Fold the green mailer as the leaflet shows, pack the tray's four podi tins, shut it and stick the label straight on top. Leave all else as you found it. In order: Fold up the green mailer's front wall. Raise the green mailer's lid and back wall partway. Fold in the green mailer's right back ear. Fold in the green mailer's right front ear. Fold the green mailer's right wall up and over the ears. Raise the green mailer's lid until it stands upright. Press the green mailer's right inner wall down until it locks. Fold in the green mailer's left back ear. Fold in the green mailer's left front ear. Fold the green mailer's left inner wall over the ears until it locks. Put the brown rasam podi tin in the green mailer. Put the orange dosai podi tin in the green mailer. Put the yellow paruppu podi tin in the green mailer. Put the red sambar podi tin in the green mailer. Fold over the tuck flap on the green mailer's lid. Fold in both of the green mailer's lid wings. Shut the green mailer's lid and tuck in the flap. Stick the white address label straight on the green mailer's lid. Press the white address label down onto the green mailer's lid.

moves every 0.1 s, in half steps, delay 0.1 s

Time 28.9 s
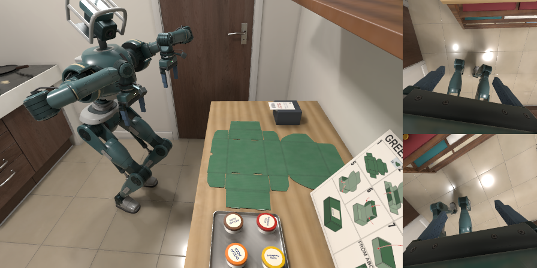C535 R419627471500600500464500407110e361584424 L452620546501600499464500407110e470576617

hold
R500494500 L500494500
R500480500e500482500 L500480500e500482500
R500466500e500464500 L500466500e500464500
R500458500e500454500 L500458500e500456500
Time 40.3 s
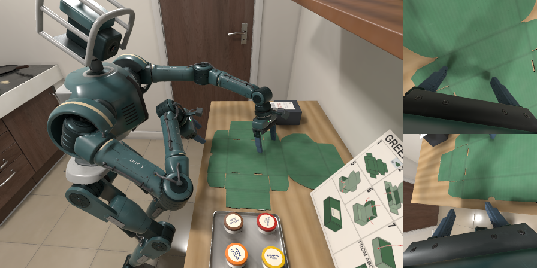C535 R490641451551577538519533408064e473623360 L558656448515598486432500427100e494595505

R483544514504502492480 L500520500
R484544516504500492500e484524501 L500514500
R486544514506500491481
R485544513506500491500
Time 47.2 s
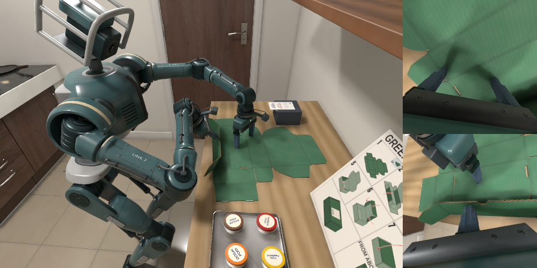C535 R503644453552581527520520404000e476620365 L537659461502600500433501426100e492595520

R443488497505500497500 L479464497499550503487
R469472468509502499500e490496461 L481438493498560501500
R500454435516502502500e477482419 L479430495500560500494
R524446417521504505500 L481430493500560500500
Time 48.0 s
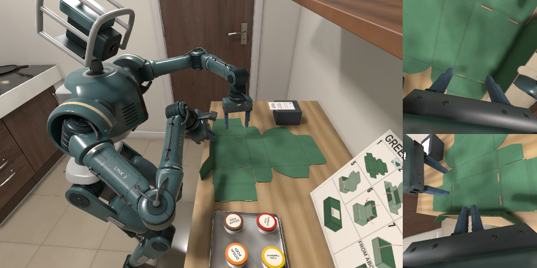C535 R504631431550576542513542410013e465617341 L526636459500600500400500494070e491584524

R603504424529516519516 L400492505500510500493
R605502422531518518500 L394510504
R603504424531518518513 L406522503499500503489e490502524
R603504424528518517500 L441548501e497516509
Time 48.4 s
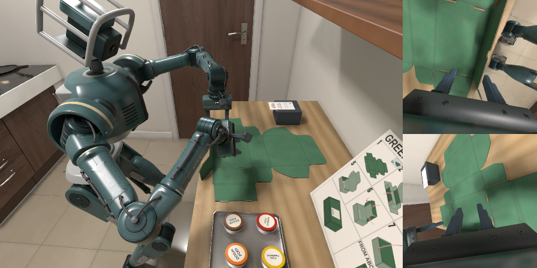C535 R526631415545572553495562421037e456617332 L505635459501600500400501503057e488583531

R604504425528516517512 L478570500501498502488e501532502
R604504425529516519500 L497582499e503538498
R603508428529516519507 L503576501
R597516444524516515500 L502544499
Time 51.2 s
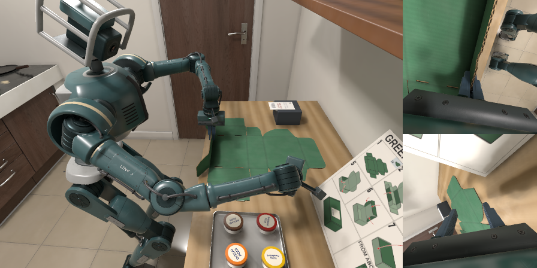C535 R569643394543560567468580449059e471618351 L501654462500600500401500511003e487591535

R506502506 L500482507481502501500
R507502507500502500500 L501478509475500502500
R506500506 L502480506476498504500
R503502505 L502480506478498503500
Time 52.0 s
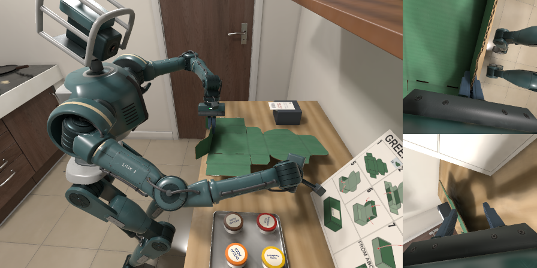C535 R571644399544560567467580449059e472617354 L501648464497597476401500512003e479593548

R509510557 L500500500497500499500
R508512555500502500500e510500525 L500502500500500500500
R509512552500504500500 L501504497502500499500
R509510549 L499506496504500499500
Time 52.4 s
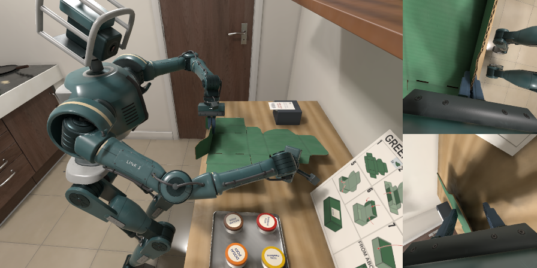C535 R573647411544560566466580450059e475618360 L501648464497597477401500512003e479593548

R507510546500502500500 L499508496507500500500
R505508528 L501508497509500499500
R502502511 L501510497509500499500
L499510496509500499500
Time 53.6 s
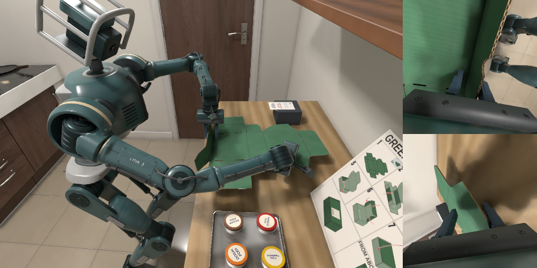C535 R574649419545560566466580451059e476619365 L501653462502600494401503511036e485592538

L498508501502500496540
L498508501503500493540
L500506500503500493540
L499506498501500494540
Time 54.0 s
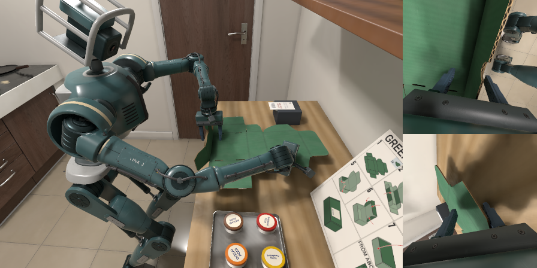C535 R574649419545560566466580450059e476619365 L501655462506600496401506512072e485593538

L499506498502500496532
L498508501502500496500
L500508500502500496500
L500508500501500494500
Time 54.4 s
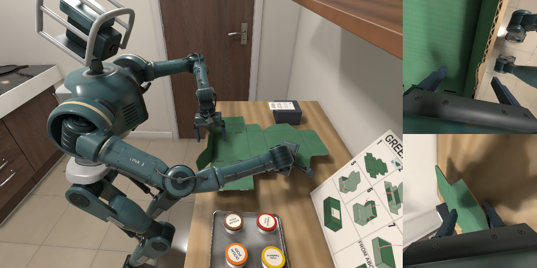C535 R574649419545560566466580451059e476619365 L501656462509600497401510512108e485593537

L499508498501500494500e502496496
L497512499
L500516500
L500520500
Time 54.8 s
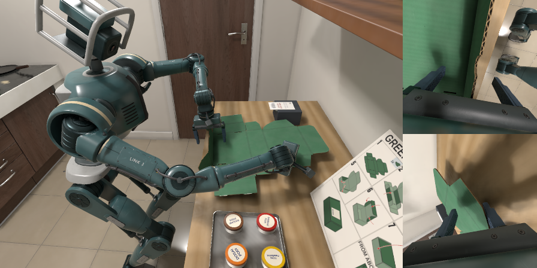C535 R574649419545560566466580451059e476618365 L501658462512599498401513512108e486593537

L500520500
L498522501501500502500
L497524499
L497522499
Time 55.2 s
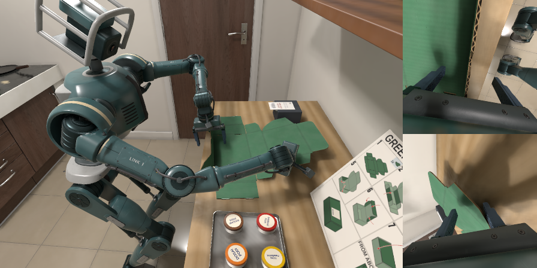C535 R574649419545560566466580450060e476619365 L501661462514599498402514511108e486595536

hold
hold
R506480501503490491500
R508460502508478483500
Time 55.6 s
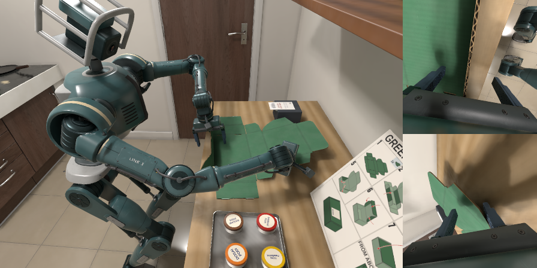C535 R574648419545560566466580450060e476619365 L501661462516599498402516511108e486595536

R507446503509472477500
R498444504509470474500
R482444505508468468500
R466444503505468465500
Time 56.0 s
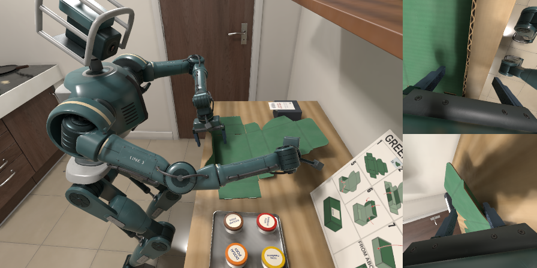C535 R574637419540547578492587452060e478616366 L501661462516599498402517511109e486595536

R455442504497466463500
R446446505487462466500
R437450506480460467500
R430456506476458468500e488486460
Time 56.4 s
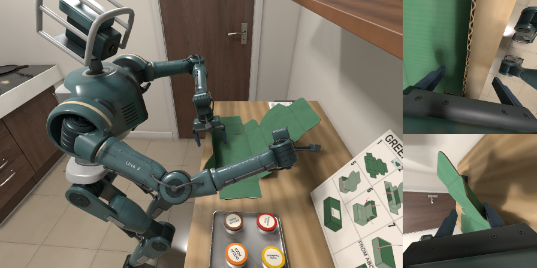C535 R563625420530543585528582449060e475618360 L501661462516599498402517511109e486595536

R422464506473458467500
R418470507473456467500
R415480506474456469500
R415488506476460468500
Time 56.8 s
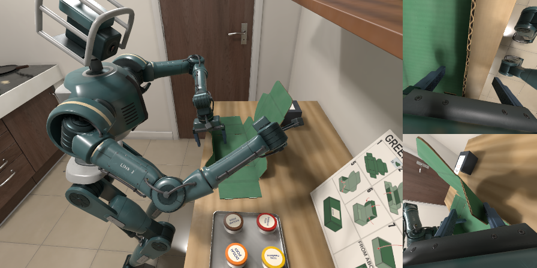C535 R547618421516554583562560449060e472616352 L501661462516599498402517511109e486595536

R421496505483466471500
R427504503491472472500
R436510502496478476500
R442512503498480479500
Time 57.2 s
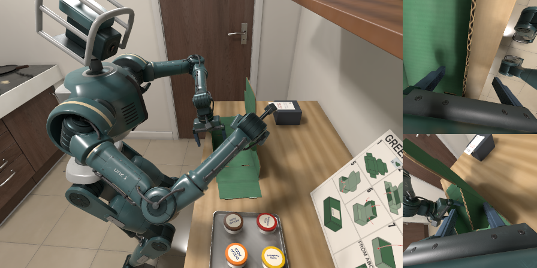C535 R530618421511560579583538459060e467618345 L501661462516599498402516511109e486595536

R452514504499484484500
R458518502499488488500
R462520501499492491500
R462520501499492491500
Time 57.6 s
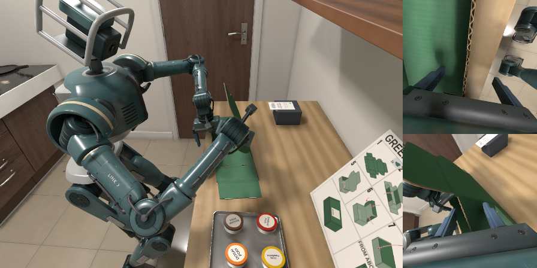C535 R520620421511561579591526468060e460622339 L501661462516599498402516511109e486595536

R462520501501490490500
R466518499501490490500
R480510499
R500502500499500503500
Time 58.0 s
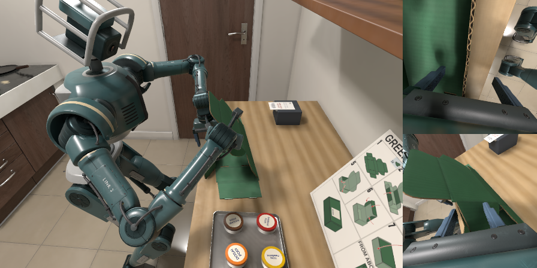C535 R512624421511560579594519473060e454625336 L501661462516599498402516511109e486595536

R537488502502510513500
R573476501504518524500
R593472502505524533500
R596476503505528535500
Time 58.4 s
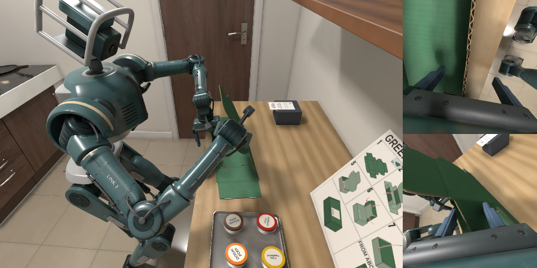C535 R521620421510560579589530466059e459623339 L501661462516599498402517511109e486595536

R603486503505536540500e556460547
R607498501506542544500e552458549
R603512498507546543500
R599522496509548542500
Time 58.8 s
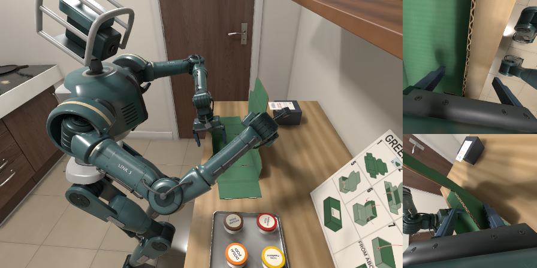C535 R543618422513560579565555448059e471615349 L501661462516599498402517511109e486595536

R594532492508550540500
R585534491508548538500
R553524493506530523500
R521510495501512509500
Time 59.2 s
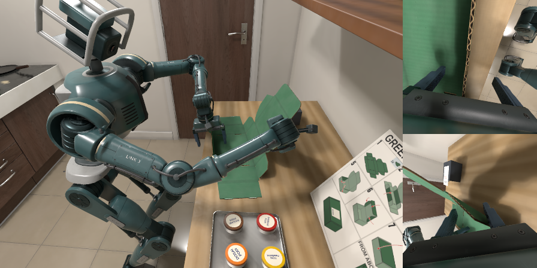C535 R560623421521560577527572437059e478610360 L501661462516599498402517511109e486595536

R506504498
hold
R502502496500500500497 L493514500499500510491
R503504476 L498492497499488510500
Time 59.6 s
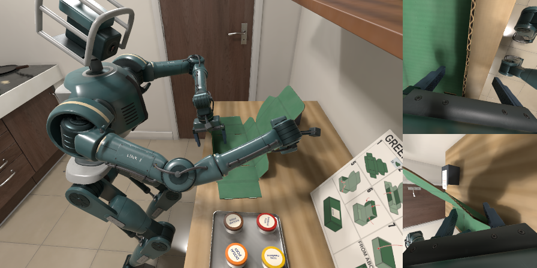C535 R562624421522560577525573436059e479609361 L501661462516599498402516511109e486595536

R503506455500500500495 L502470496501478512460
R502506446 L505468497501482509460
R502506446501498502496 L503482498500492507460
R504508445 L502494499500498507460
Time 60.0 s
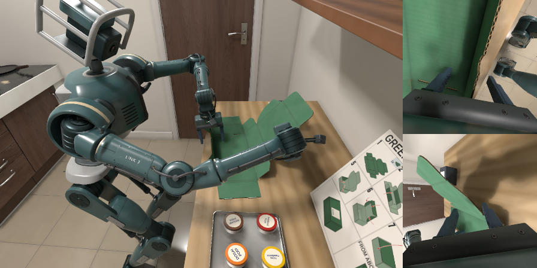C535 R562625412522560577525573436051e478609359 L502656461512599500401512499078e487593535

R500508447499500503493 L502496499500500507460
R490516453499502503500 L500496500499502506460
R483526463501504504492 L500496500501502504460
R474534472501506509500 L500498500501500504468
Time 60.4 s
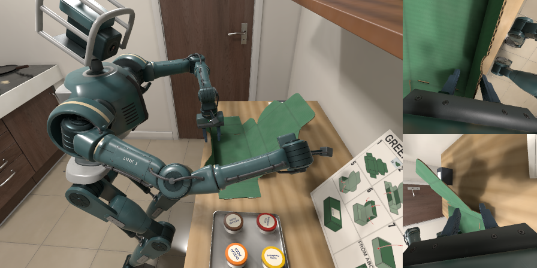C535 R561627401521560577523573436039e476608355 L502655461507600499400507500042e487593535

R471534478501506509491e471526464 L502496499499500506500
R469534482501506509500 L501496502499500506500
R469534482501508509492 L501496502501500504500
R468534481502508511500 L502496499502500506500
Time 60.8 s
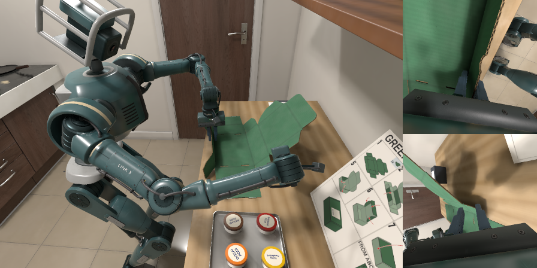C535 R555634397521561576515575436022e471614348 L502654461503600499400503499014e487593535

R469534480502508511492 L502496499499500506486
R472534483502508511500 L500498500499500503500
R472532490502506511497
R477530501502506511500
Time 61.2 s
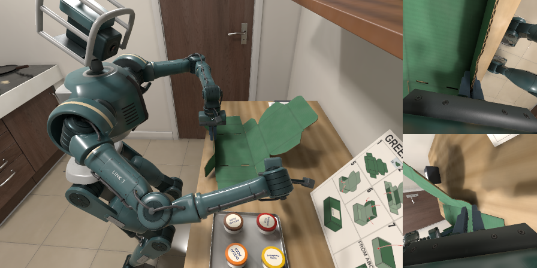C535 R549642393521561576505577436007e464620343 L502654461500600499400500499003e487593534

R484528508503508512500
R487524516503510515500 L498502504500508500500
R489522519503508515493 L494500506500514500500
R490520521504508514500 L493500507501518502500
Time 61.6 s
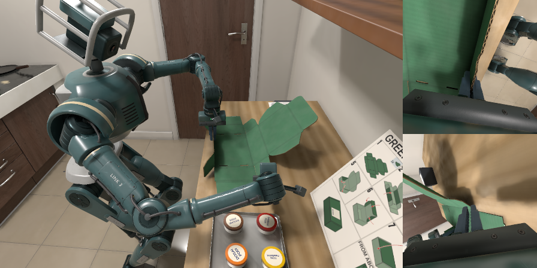C535 R545647395519562576494578438002e461623341 L502654462500600499400500503003e487593535

R492520517503508512500 L494500506500518500500
R495512511
R498504504
R499502503501500502500
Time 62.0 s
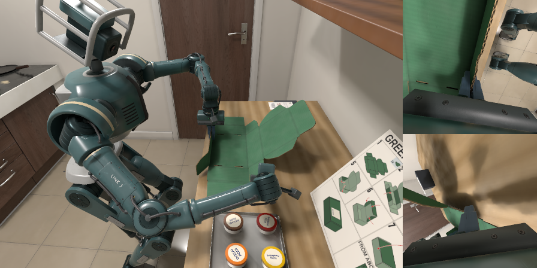C535 R544650398519562576486579440000e460625342 L501654463500600499401500512003e486593536

hold
hold
R506504498 L499500498501502497500e502492496
R512506499e511494509 L499500498500502493500
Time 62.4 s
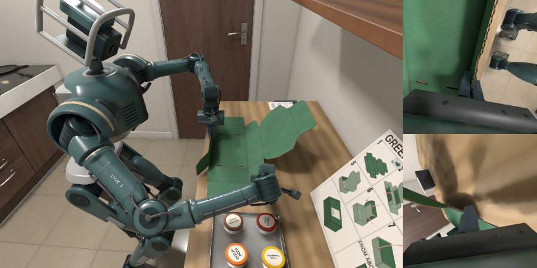C535 R544650397518562577485579440000e460625342 L501654463500600499401500512003e486593536

R506510516500496500500e508496512 L497500499499502491500
R492510534 L498500501499502491500
R477510542500498500500 L499502498499502491500
R469506543500502500500 L503498493497504488500
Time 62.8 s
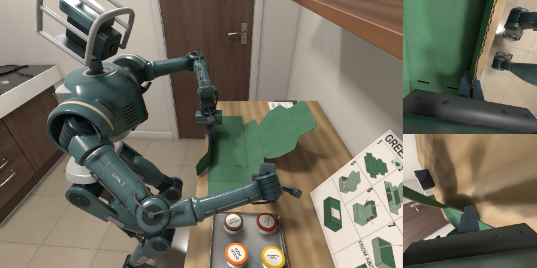C535 R545651400518561577486579440000e462625343 L500654464505600500401505511003e486591537

R461498538499506503500 L505498489496504486500
R455492533499512503500 L507500488496504486500
R452492537501520504500 L508500487493504486500
R457496543499524506500 L509500489494504484500
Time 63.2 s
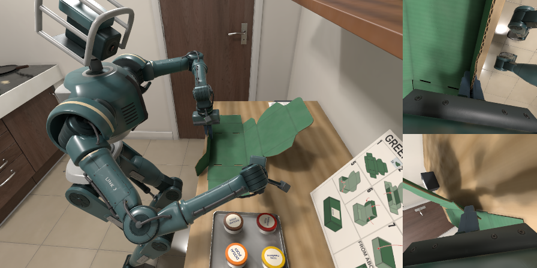C535 R539646402528561574481579442000e455626338 L499654464512599500401512511003e485591538

R464498551499526506500 L509498489496504486500
R471504553499526506500 L509498489495504489500
R483496550499530503500 L503500493497506492500
R487502549499530503500
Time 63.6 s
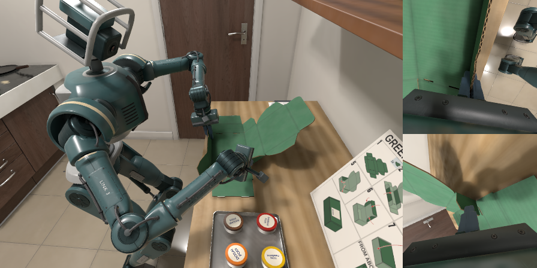C535 R533642410542561567469580448000e449627333 L500654463519598498402519510004e485591538

R500510546499526503500
R510518539498524504500
R516524535496524505500e523514530
R517530529496524505500
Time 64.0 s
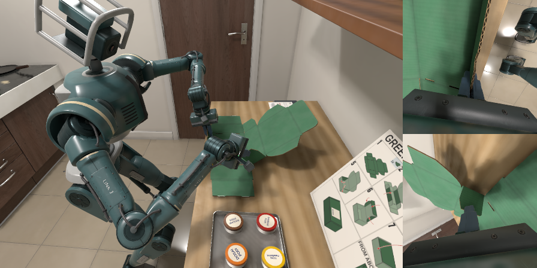C535 R533639419555559559460581456000e451629336 L500654463521598498403521510004e485591539

R520538525496524505500
R518534524498522504500
R508506516499514498500
R499500503497502499500
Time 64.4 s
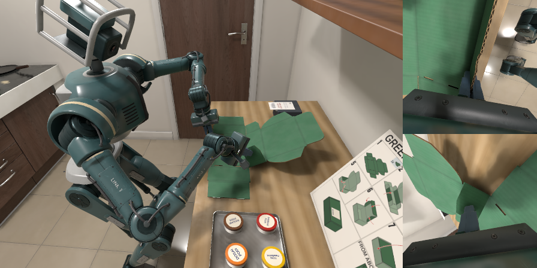C535 R536644425562561549452579462000e454633343 L500654463521598497403521512003e485591539

R487496477498484501500
R476492454499466503500
R480496434500456500500
R485502431500452500500
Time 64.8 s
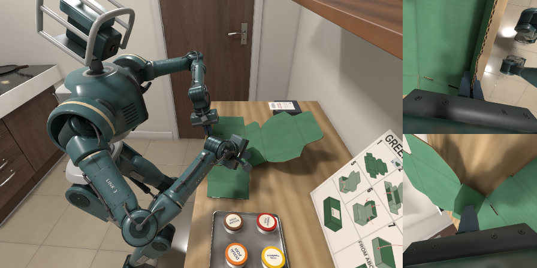C535 R533643418553562557458578455000e452630338 L500654463521598497403521512003e485591539

R469492439498454501500 L500502500
R441476455495460503500
R414466469493466504500
R397462483492472506500
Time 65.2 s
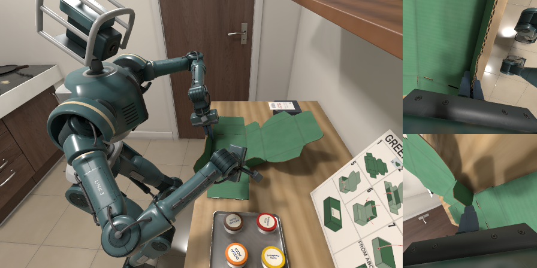C535 R524640407533564570473577442000e446623328 L500654463521598497403521512003e485591539

R385472498493474504500
R380482511497476502500
R376490516497476502500
R376494520498476501500
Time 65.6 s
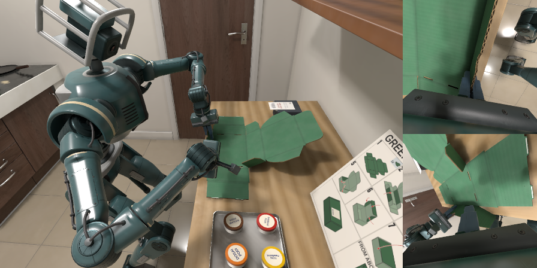C535 R500635406519567572483574435000e436617320 L500654463521598497403521512003e485591539

R379500524498478501500
R385510527498480501500
R425538531498486501500e476496492
R467568537
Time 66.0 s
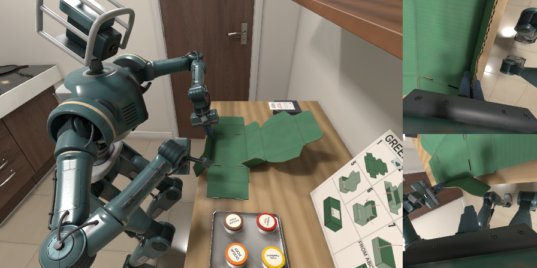C535 R476636411508568572493573432000e425612314 L500654463521598497403521512003e485591539

R497576538501506502500
R506568534501512502500
R507538522500510500500
R504514507
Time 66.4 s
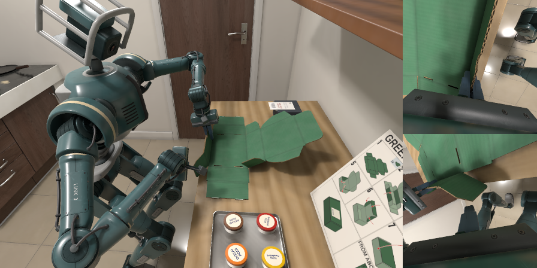C535 R475650418511568572490573433000e425619317 L500654463521598497403521512003e485591539

hold
hold
R520502491500506500500
R542504484500510500500
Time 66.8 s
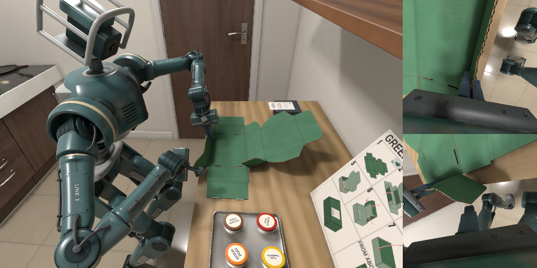C535 R476651418512568572489573433000e425620318 L500654463521598497403521512003e485591539

R552502480
R549500479
R548496478500498500500
R545494477500492500500
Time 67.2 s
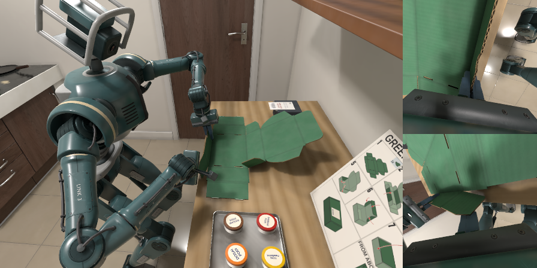C535 R486651414514568572486573433000e428621319 L500654463521598497403521512003e485591539

R547492483500486500500
R546490493500480500500
R545490506500476500500
R543492517500474500500
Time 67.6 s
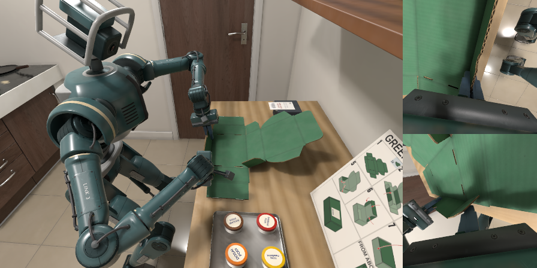C535 R496649412506568573494573432000e434623322 L500654463521598497403521512003e485591539

R538494528500472500500
R531496535500472500500
R522496543500472500500
R512498547499472498500
